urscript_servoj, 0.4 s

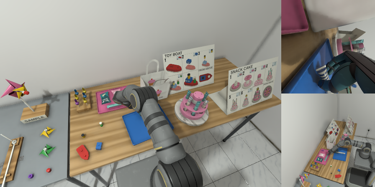R joints -2 71 13 70 -53 87 115, 462 -54 18, -49 -18 -85, 8 -98 17, 21, tips 12 22 104, 18 56 105, 4 57 105. Torso joints 563. Base. Camera 14 133 773, 63 -22 -75, -33 -94 0
servoj([-0.0326, 1.2348, 0.2212, 1.2213, -0.9321, 1.5167, 2.0049])
rq_move(187)
set_thumb([0.012, 0.022, 0.104])
set_index([0.018, 0.056, 0.105])
set_middle([0.004, 0.057, 0.105])
set_torso([0.563])
set_base([0.000, 0.000, 0.0000])

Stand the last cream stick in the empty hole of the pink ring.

servoj([-0.0329, 1.2375, 0.2200, 1.2206, -0.9331, 1.5155, 2.0059])
rq_move(254)
set_thumb([0.013, 0.033, 0.102])
set_index([0.018, 0.049, 0.104])
set_middle([0.004, 0.052, 0.104])
set_base([0.000, 0.000, -0.0001])
